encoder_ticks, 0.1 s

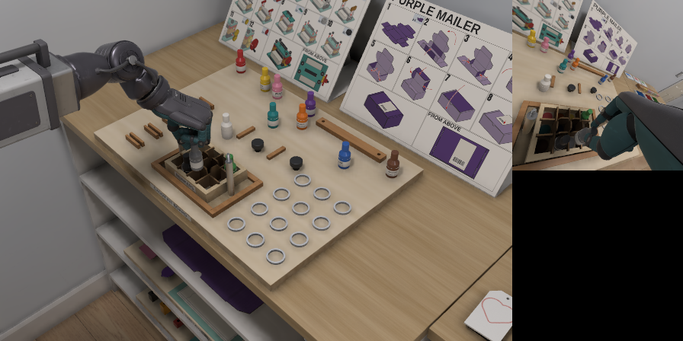R joints -20 83 23 -26 -57 47, 625 148 136, -2 -1 -100, 95 -31 -2, 0, tips 21 35 123, 21 60 122, 5 29 74, -9 31 82, -18 33 72. Torso joints 696. Base. Camera 372 -724 868, 30 68 -67, 91 -42 -3
1823,2997,23,1751,1402,2582,0,21,35,123,21,60,122,5,29,74,-9,31,82,-18,33,72,696,0,0,2048

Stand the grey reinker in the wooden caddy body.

1825,2993,24,1754,1402,2580,0,21,41,121,21,55,122,5,29,75,-9,31,81,-18,33,72,696,0,0,2048
